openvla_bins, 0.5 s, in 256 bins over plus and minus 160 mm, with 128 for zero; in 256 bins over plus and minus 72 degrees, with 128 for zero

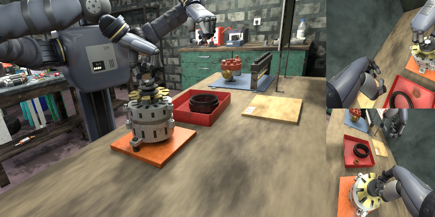R -46 -81 585, 9 93 37, 96 -18 22, 12, tips 15 32 124, 24 60 125, 6 58 125, -10 40 58, -21 40 52. L 119 -208 682, 9 93 37, -40 -30 87, 7, tips 18 -32 107, 18 -63 108, 6 -43 74, -10 -40 66, -21 -39 60. Camera 345, -9 -92 -37

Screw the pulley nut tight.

128 128 128 137 208 160 0 128 127 128 128 129 128 128 128 128 128 129 127 128 129 128 128 128 128 128 128 128 16 128 128 128 128 128 128 128 128 128 128 128 128 128 128 128
